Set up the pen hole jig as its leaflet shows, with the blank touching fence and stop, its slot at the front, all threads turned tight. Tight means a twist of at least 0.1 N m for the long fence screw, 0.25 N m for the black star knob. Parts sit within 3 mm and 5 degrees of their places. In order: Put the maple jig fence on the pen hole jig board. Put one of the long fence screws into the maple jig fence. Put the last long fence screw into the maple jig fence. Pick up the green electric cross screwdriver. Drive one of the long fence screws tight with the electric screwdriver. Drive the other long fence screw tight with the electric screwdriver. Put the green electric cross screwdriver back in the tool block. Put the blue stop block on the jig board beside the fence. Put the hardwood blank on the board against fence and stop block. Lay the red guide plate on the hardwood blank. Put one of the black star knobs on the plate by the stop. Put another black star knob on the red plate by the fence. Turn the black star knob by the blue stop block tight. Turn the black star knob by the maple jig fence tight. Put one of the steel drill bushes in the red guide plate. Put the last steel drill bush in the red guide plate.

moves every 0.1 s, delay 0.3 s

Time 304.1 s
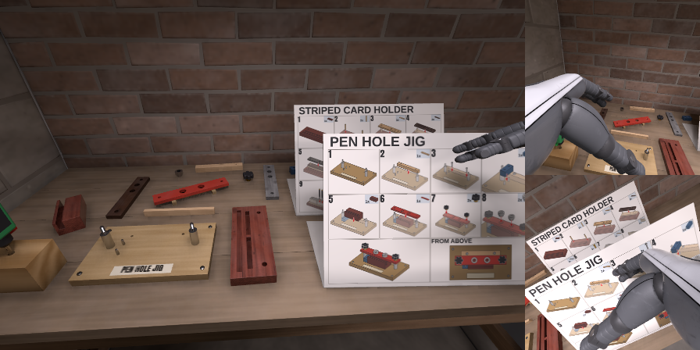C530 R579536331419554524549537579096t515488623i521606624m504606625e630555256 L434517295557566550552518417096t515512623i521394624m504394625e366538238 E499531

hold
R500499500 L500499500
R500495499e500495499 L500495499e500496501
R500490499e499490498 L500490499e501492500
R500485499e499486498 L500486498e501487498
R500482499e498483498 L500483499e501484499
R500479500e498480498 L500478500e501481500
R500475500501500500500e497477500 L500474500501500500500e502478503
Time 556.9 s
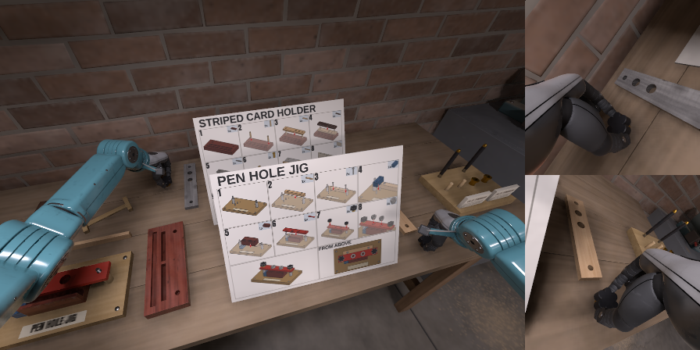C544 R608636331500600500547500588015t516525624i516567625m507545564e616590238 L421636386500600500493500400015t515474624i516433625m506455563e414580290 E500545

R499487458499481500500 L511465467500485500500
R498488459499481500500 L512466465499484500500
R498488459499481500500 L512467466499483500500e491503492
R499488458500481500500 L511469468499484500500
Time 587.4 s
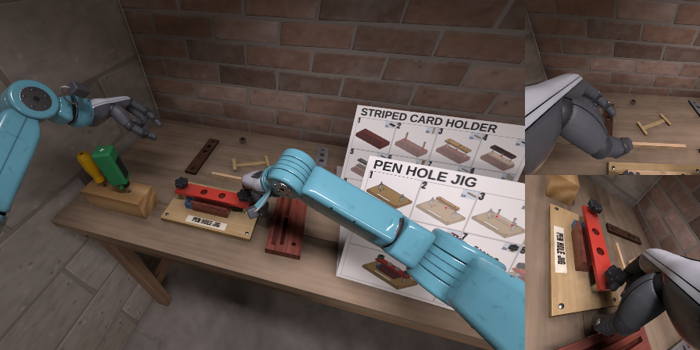C544 R494620346500600500445500584028t515516624i514574625m507544574e571587291 L433581376570571505508500400025t515481624i515425625m506457574e396576283 E500545

R507500525500499500500i500509501
R519500521500499500500i499508500
R526501509
R526501496500499500500i498499500
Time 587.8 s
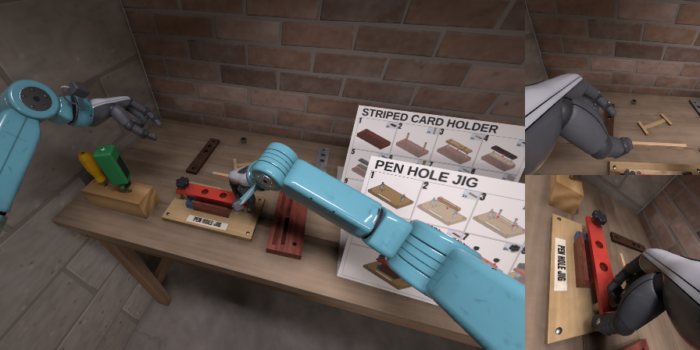C544 R488621351500600500442500582027t515516624i517574626m507544574e564584293 L433581376570571506508500400025t515481624i515425625m506457574e397576283 E500545

R517500484i498496500
R505500477500498500500i499493500
R491500478i500492500
R479501483500497500500i502492500
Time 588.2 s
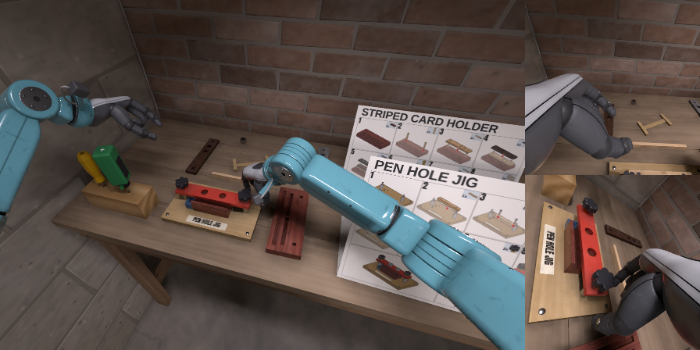C544 R498621352500600500441500581033t515516624i514584626m507544574e571585292 L433581376570571505508500400025t515481624i515425625m506457574e396576282 E500545

R472501494i502496500
R474501508499497500500i502502500
R485501520i501506501
R498501526500498500500i500509501
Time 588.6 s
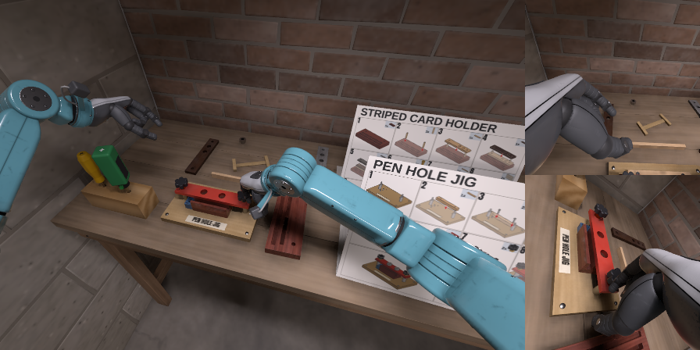C544 R492621346500600501439499579026t515516624i515570625m507544574e569587291 L433581376570571506508500400025t515481624i515425625m506457574e396576283 E500545

R512501525i499510501
R523500518501499499500i498507500e513492504
R526501504i498502500
R523500490500499500500
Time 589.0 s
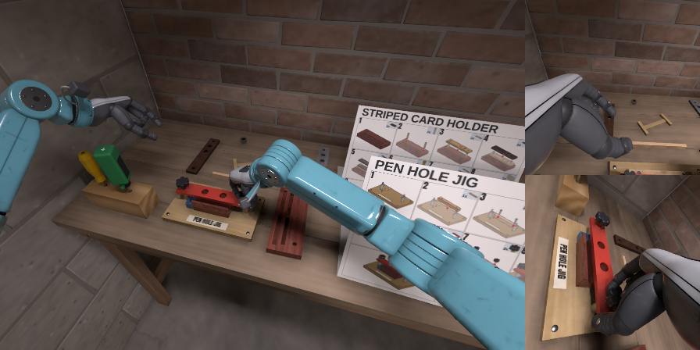C544 R489621353499600500436500577028t515516624i517576626m507544574e564584294 L433581376570571506508500400025t515481624i515425625m506457574e397576283 E500545

R512500480i499495500
R500501476499499500500i500493499
R486501480499498500500i501491499
R475501486499497500500i502494500
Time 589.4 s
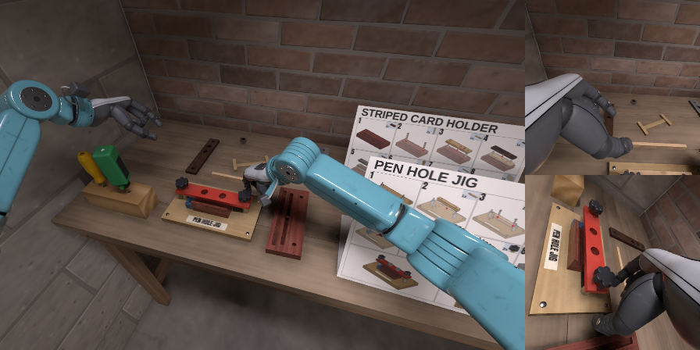C544 R498621352500600501436500576033t515516624i513584626m507544574e573584292 L433581376570571505508500400025t515481624i515425625m506457574e396576282 E500545

R472501500500497500500
R477501514500497500500i501504501
R490501524i500507501
R502500527500499500500i500509501
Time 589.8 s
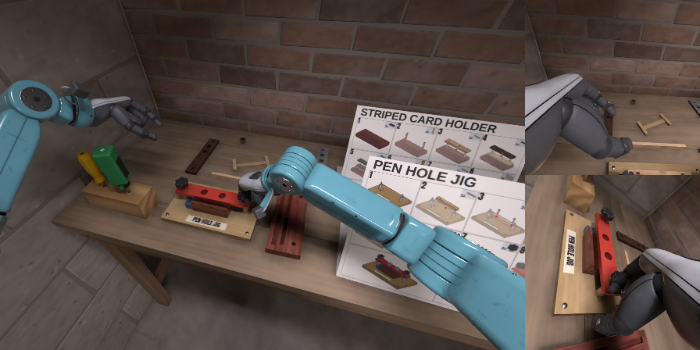C544 R493621346500600500434500575026t515516624i515571624m507544574e572586292 L433581376570571506508500400025t515481624i515425625m506457574e396576283 E500545

R507499521i499509501
Ri498505500
Ri498502500
Ri498499500
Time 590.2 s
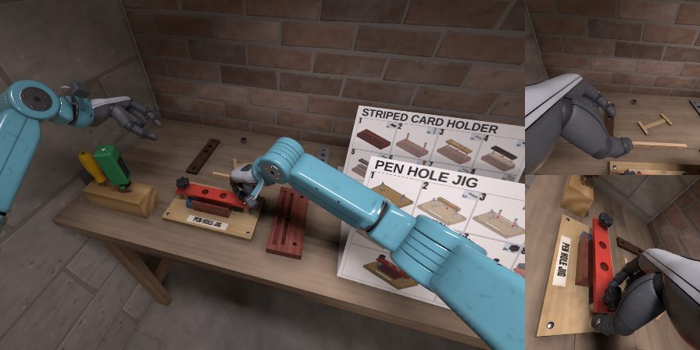C544 R489621354500600499432500573029t515516624i517577626m507544574e565583294 L433581376570571505508500400025t515481624i515425625m506457574e397576283 E500545

R500500501i499498500
Ri499497500
R499500501500498500500t500502500i500501499
R498500502500490500500t501504500i501496500
R497500503500481500500t501515498i502485498m500500497
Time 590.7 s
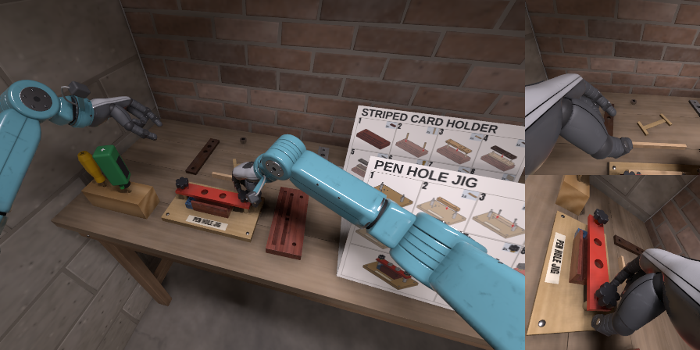C544 R490621355500600500432500573031t515516624i515581626m507544574e565582295 L433581376570571505508500400025t515481624i515425625m506457574e396576282 E500545

R496500504500477500500t502527493i503472494
R496500504500478500500t504538486i505461486m500500497
R498499502500486500500t504533486i505465486m500500497
R498499501500494501500t503537484i505464485m500500497
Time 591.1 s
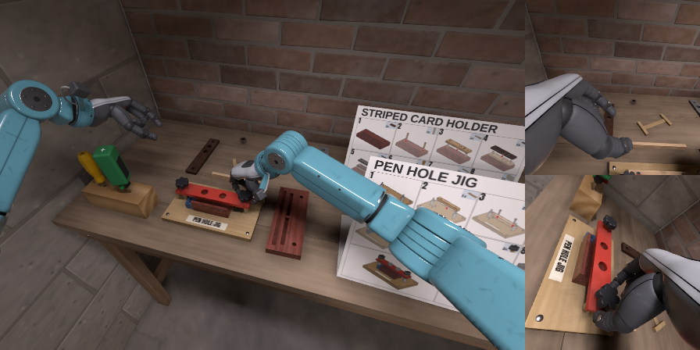C544 R489622356500600500417500556015t516528623i516572625m507544572e563579297 L433581376570571505508500400025t515481624i515425625m506457574e396576282 E500545

Rt503538482i505464484m500500497
Rm500500497
Rt503539482m500500497
hold
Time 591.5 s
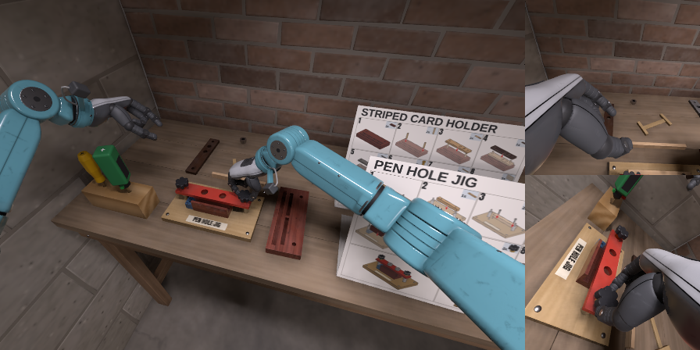C544 R488622357500600500411500545012t517528623i516568624m507544569e561577298 L433581376570571505508500400025t515481624i515425625m506457574e396576283 E500545

Rm500500497
hold
hold
R499500500501508500500m500501498
R499500500501516500500
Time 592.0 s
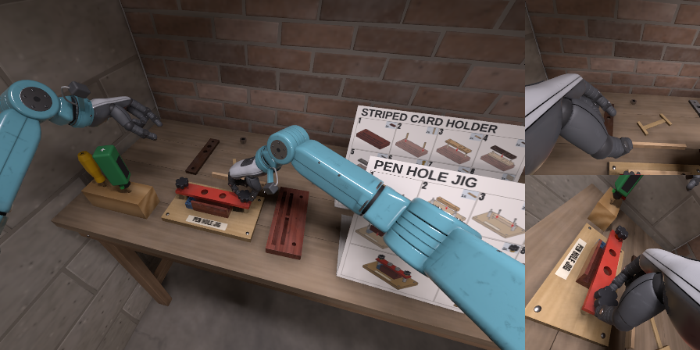C544 R488622357500600500411500545012t517528623i516568624m507544565e561577298 L433581376570571505508500400025t515481624i515425625m506457574e396576283 E500545

R499500501500520500500
R499500501500521500500
R499500501500521500500
R499500501501521501500
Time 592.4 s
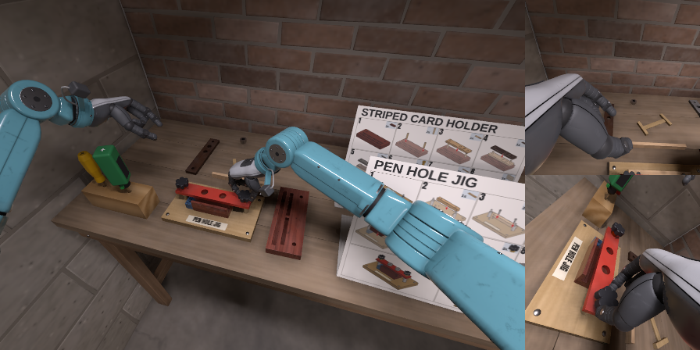C544 R488622357500600500416500554013t516528623i516568624m507545563e562578297 L433581376570571505508500400025t515481624i515425625m506457574e396576283 E500545

R500500501501521501500
R500500502500521500500e494504498
R500500502500522500500
R500500502501522500500
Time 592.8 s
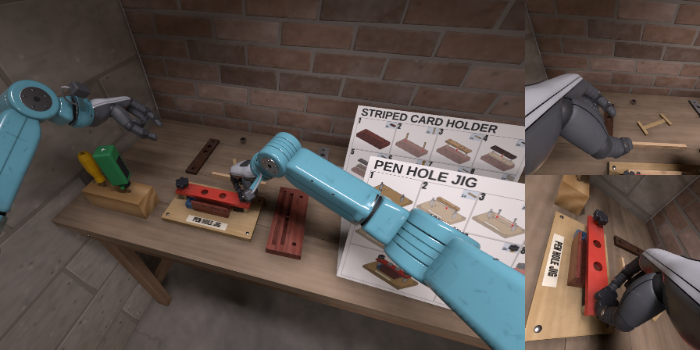C544 R488622356500600500434500576013t514528623i517568625m507545562e562581296 L433581376570571505508500400025t515481624i515425625m506457574e396576283 E500545

R500500502501521500500t509539482
R501500502501521500500
R501500502500522500500t512539481i504465484
R501500502500522500500e485498500
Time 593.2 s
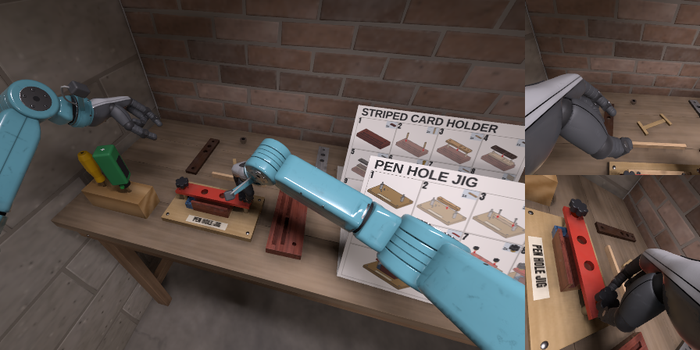C544 R488621356500600500459500591013t511529623i517568625m507545562e559583294 L433581376570571505508500400025t515481624i515425625m506457574e396576283 E500545

R501500502501522500500e488492504
R502500502501522500500e490488507
R502500502500522500500t514539481e489485508
R503500502500522499500e487483508
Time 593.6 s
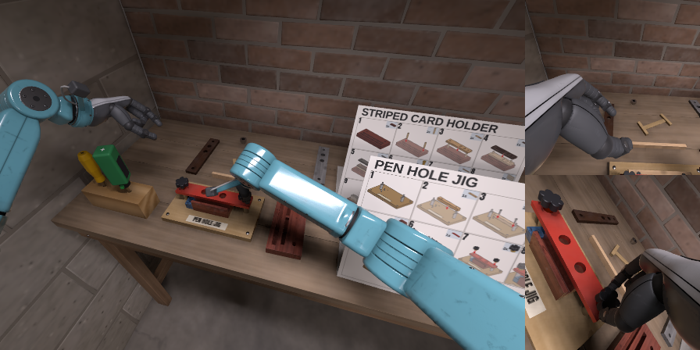C544 R488621356500600499486501599012t510529623i517568625m507545562e553583294 L433581376570571505508500400025t515481624i515425625m506457574e396576283 E500545

R503500501501523499500t517539481e486483508
R503500501501522500500e486484507
R503500501500515500500
Rt520539481
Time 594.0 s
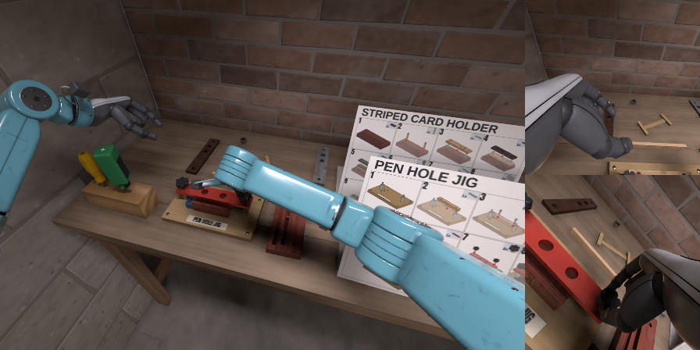C544 R488622356500600499514501599013t508528623i517568625m507545562e549578297 L433581376570571505508500400025t515481624i515425625m506457574e396576282 E500545

hold
hold
R500500500500500500500t521540480
hold
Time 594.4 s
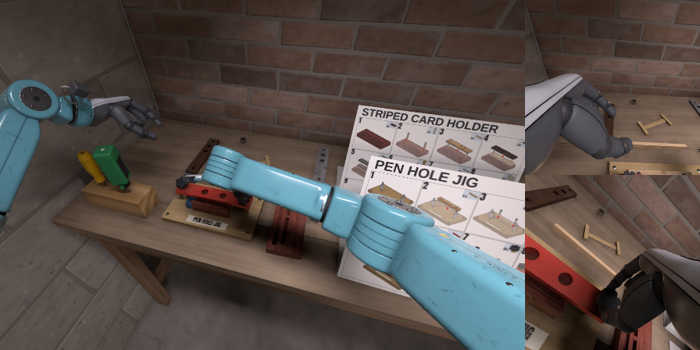C544 R488621356500600500532500595013t507529623i518568625m507545562e545574298 L433581376570571505508500400025t515481624i515425625m506457574e396576282 E500545

Rt522540480i504465484
hold
R501500500500503500500t515526491i501478492
R503499500500504500500t503505499i501496499
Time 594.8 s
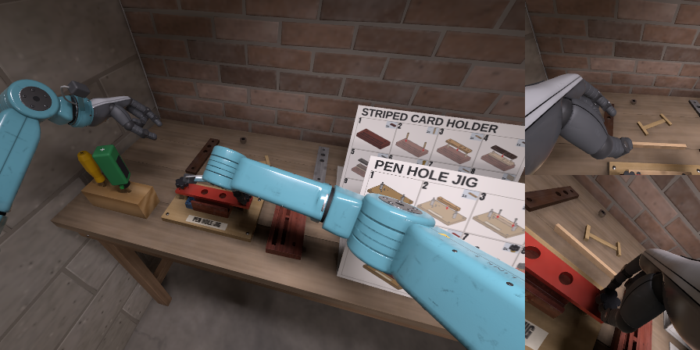C544 R487621356500600500530500596013t507529623i518568625m507545562e545574298 L433581376570571505508500400025t515481624i515425625m506457574e396576282 E500545

R504499501500505499500t500499500i501501500e499495502
Rt500499500i500501500
Rt500499500i499502500
Rt501499499i500502500
